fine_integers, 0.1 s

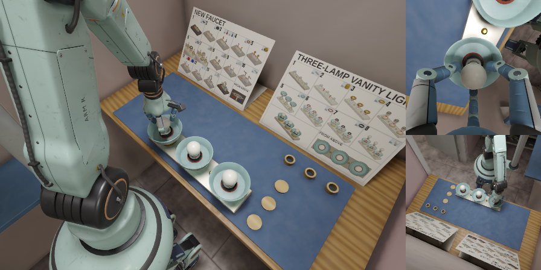R 269 173 135, 0 0 -100, -99 15 0, 55, tips 0 -36 147, 31 17 147, -31 18 147. Base. Camera 41 -279 743, 39 42 -82, 69 -72 -4
26934,17283,13521,20444,-23775,3,5509,0,-3586,14713,3076,1740,14684,-3061,1787,14680,0,0,0

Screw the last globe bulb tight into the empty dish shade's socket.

26917,17278,13531,20651,-23596,3,5509,0,-3564,14709,3041,1729,14678,-3039,1781,14681,-9,-4,0
